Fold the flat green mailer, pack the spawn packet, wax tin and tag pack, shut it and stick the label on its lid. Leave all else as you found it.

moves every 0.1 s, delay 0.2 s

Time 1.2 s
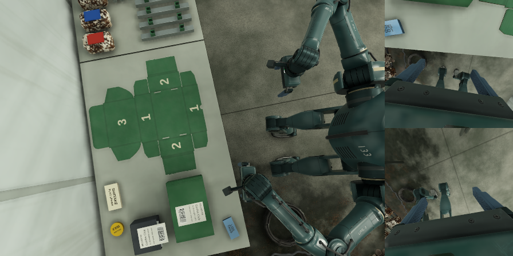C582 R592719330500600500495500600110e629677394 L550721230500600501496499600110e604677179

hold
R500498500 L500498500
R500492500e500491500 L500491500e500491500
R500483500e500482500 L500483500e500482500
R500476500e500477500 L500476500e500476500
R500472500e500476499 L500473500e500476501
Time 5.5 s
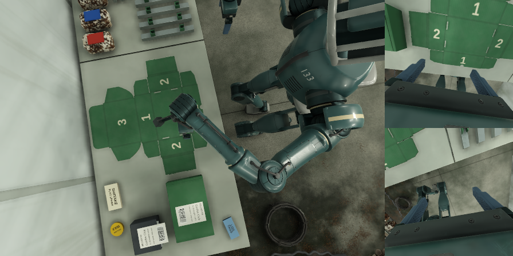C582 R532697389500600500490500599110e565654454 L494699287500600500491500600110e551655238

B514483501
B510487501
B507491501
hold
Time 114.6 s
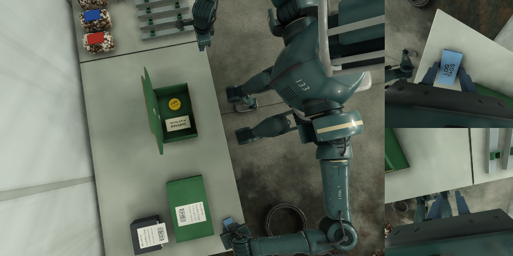C582 R511717371500600500481500598030e544653438 L541749176500600500408500460046e613679192

hold
L500500500500500500497
hold
L500500500500500500497
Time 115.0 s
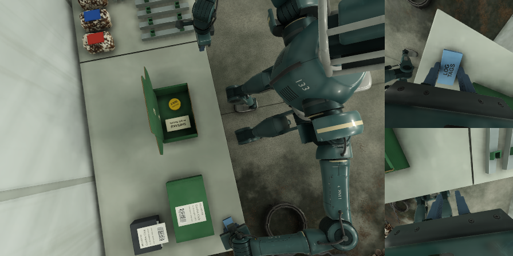C582 R511717371500600500481500598030e544653438 L541750176500600500408500460040e613679192

hold
L500500500500500500497
L500496500
L500477500
L499456501500500500497
L496446507500502500500
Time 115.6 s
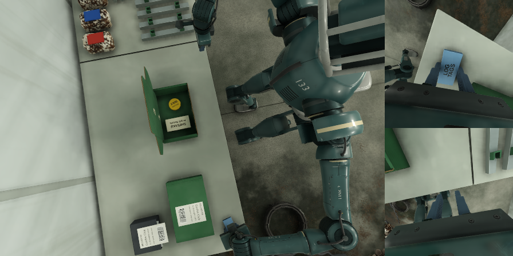C582 R511717370500600500481500598030e544653438 L541749176500600500408500460039e613679192

L492450517500506500500
L483466534500515500500
L476484550500523499500e479492502
L471495559500527499500e473492502
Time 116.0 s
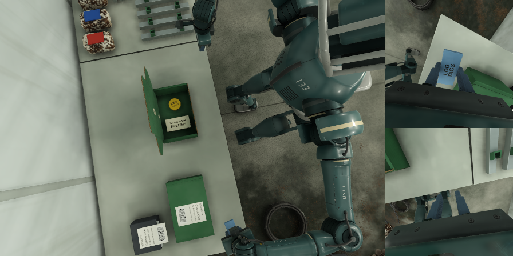C582 R511717370500600500481500598030e544653438 L540730179499600500407499464039e614676192

L470497560500528500500e468491504
L471498560501527500500
L471497559501527500500
L471497560500527500500
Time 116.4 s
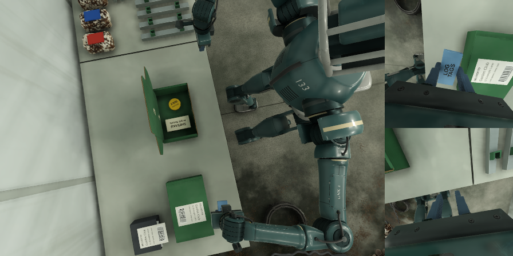C582 R511717371500600500481500598030e544653438 L529725201500600500400500499039e604673193

L471498560500527500500
L471498560500526500500
L471497559501526500500
L471497559501526500500e455492527
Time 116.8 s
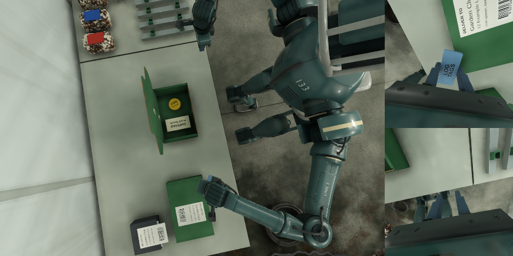C582 R511717370500600500481500598030e544653438 L517724226500600499407501537039e586671198

L471497560501527501500
L471497560500527501500
L471498560500527500500
L471498560500526500500
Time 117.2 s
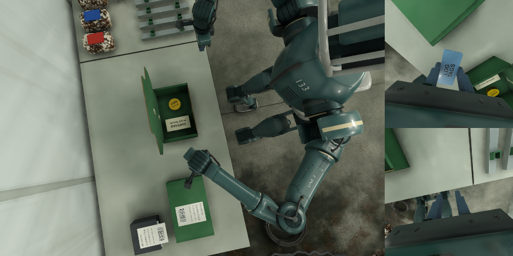C582 R511717370500600500481500598030e544653437 L505723251500600500428500569039e567668209

L471498560500526500500
L471497559500527501500
L473497555501525501500
L483498536501516501500
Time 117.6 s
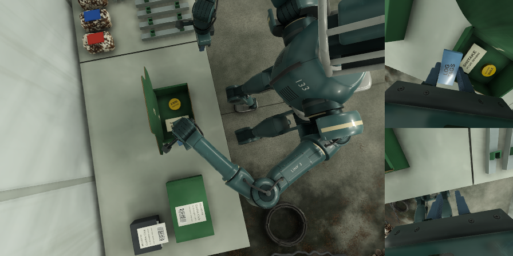C582 R511717370500600500481500598030e544653438 L493722276501600500459501591039e550668227

hold
L499500499
L499500498
hold
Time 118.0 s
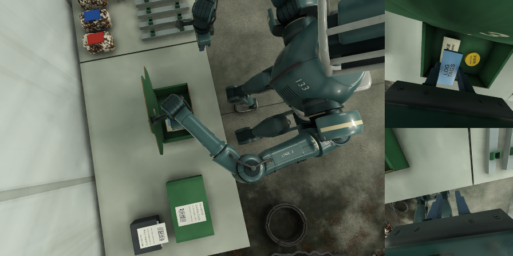C582 R511717371500600500481500598030e544653438 L486721292500600500483500598039e542669242

L499502499
L498516495
L497532492
L498543493
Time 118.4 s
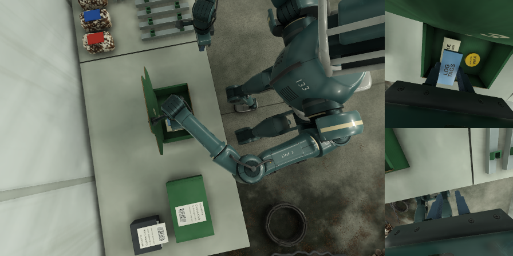C582 R511717371500600500481500598030e544653438 L486722292500600500482499598039e543669242

L499543497
L500536500
L500526501499500500514
L500513501
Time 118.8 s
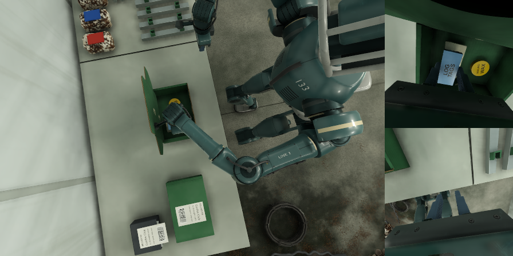C582 R511717370500600500481500598030e544653438 L485735289500600501482499598039e542676241

L500504500
hold
hold
hold
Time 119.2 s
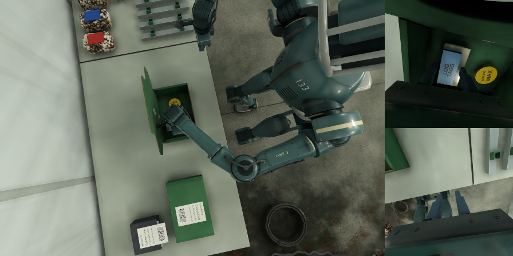C582 R511717371500600500481500598030e544653438 L485744290500600500482500598053e542680242

R497490500498514497506 L500477500
R494479499497527494500 L500454500500500500483e501475498
R492474498496534493500 L500441498501498500500e503467497
R490475497496534492500 L502445492502494499500
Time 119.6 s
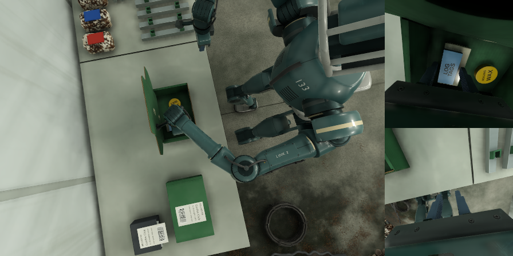C582 R511716370501600499487502599035e544653438 L485741289500600500482500598053e542679241

R483478494495534492500e497493493 L504453477503484497500
R475478490495534493500e493488488 L505461463506473495500
R466483485496533493500e486489481 L507467455507468495500
R458486481496533493500e481492475 L506470455507466494500
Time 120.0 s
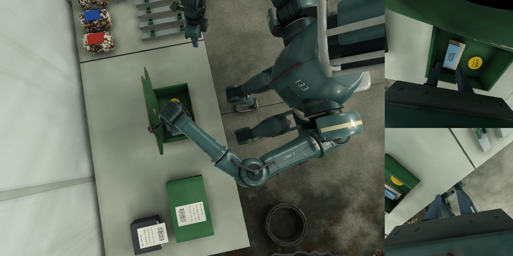C582 R506706369510599489536506593036e544650436 L486718285501600502472498596036e545667238

R453488479496532493500e478493470 L504471460507465494500
R453489480496531493500e479495468 L502477466507464494500
R452488479496531494500e479497466 L499480471507464494500
R452488479496531494500e479499464 L497484476508463494500
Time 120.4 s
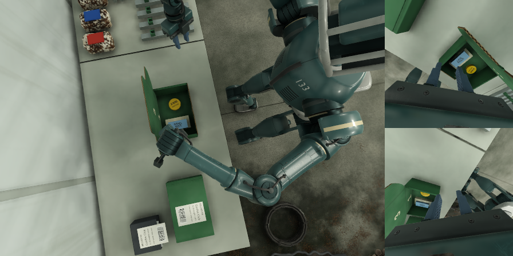C582 R490699362513597478575505566036e537646426 L488706267505599514430494571036e552663227

R452491478496527495500e477503460 L496486479508463494500
R453494478497521496500e478507456 L494487480507463494500
R458498480499512499500 L492489484506469495500
R464501483 L490492488505474496500
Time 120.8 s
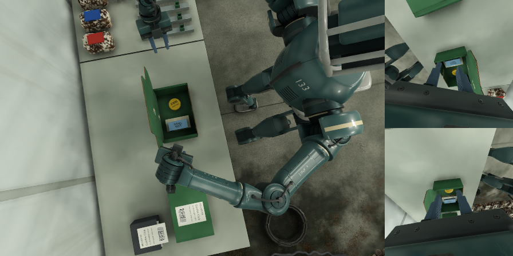C582 R470694353511594467596499529036e528646411 L487698257503596528403496525036e556661221

R470503485 L487495491504479497500
R482503490 L480497495503487498500
L473500499
L470501502
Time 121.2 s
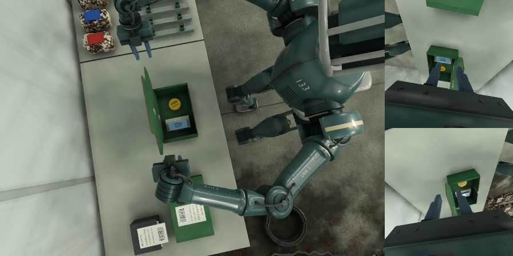C582 R455694346509593465598497518036e520652391 L483694251497594535401502486036e557661220

L474501502
L485501501
hold
R500499500
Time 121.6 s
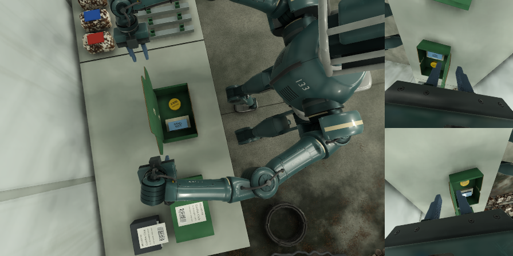C582 R453695345509593465598498518036e519653388 L472694251496593536402503482036e547660235

hold
hold
R502512496 L500511504500499500500
R504522491500500499500 L500522509
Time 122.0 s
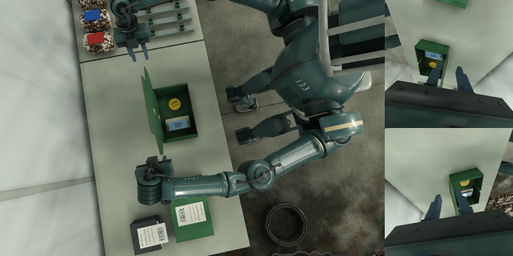C582 R453694345509593465598498518036e519653387 L471695251496593536402503482036e546660238

R505528489 L500529511500499499500
R504528490500499499484 L499527511500499500484
R504524492 L500524510500499500500
R503519493500500500468 L500519507500499500464
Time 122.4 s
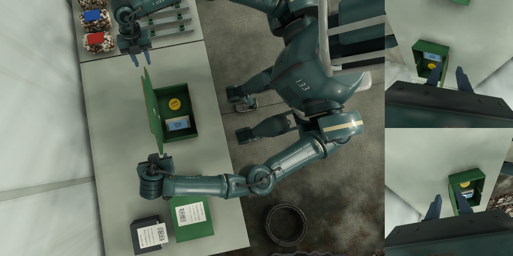C582 R455702342510593466598497518036e519655389 L471702254496593536402503481036e547664234

R501511496 L500511504
hold
R500500500
hold
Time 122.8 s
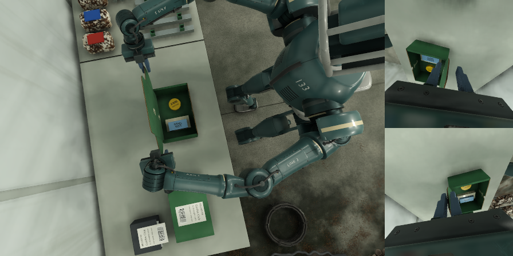C582 R456710339510593466598496519005e518658390 L470710257496593536402503480036e547668232

hold
hold
hold
hold
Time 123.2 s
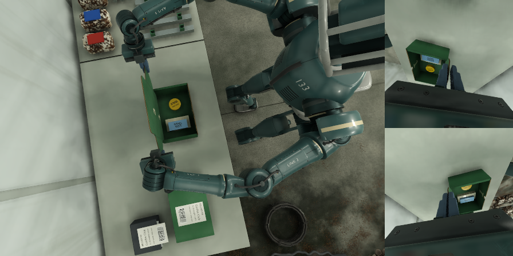C582 R456710339510593466598497519002e518658390 L470710257496593536402503480005e547668232

hold
R501499500500501500500 L500500500500499500500
R505499500500509500500 L504500501500491500500
R510500501500518501500e508483525 L509500503499482500500
R513500501500522501500e512479528 L512500505499478500500
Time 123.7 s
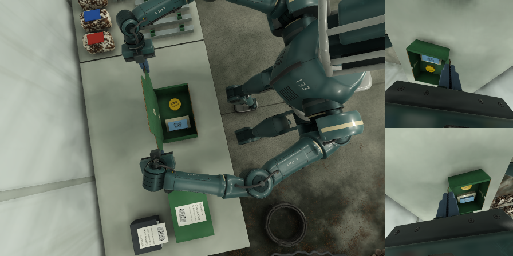C582 R456710339510593466598497518002e518658391 L470710257496593536402503480002e547668232

R513500500500523501500 L512500506499478500500
R512500499500523501500 L511500506499477500500
R513500498500523501500e510489518 L511501507499477501500
R513500497499523501500e509492516 L510501508500477501500
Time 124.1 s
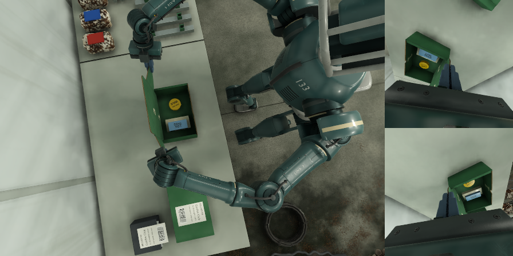C582 R460710339499594465599498490002e522650401 L474710259485594532412502453002e555667221

R512500496499523501500e508493513 L510501509500477501500
R512500494499523501500e507492508 L509501510500477501500
R512501493499524502500e506492506 L509501510500477501500
R512501493499523502500e505492502 L508501510500477502500
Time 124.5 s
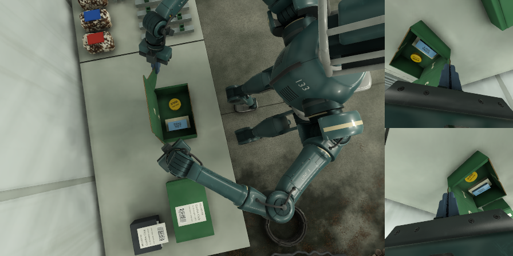C582 R466710338485593468591500458002e526646407 L479710262473593525432500427002e561664215

R511501492499523502500e504493500 L508501511500477502500
R511502492498523503500e502493496 L507502512500477502500
R510502491498523503500e501494494 L506502512500477503500
R509502490498523503500e500492489 L505502512501478503500
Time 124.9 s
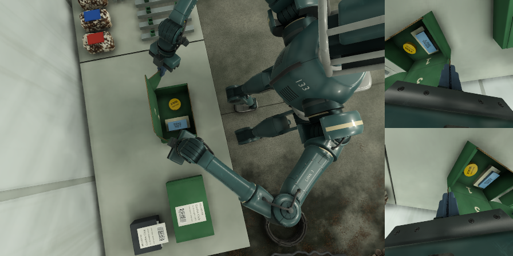C582 R470710335472592474572502431002e529643409 L482710266464592514459498409002e563661214

R509502490498523503500e499494487 L504502512501478504500
R508502489497523504500e497496486 L503502513501477504500
R507503489497523504500 L503503513501477505500
R506503489496524504500 L502503512502477505500
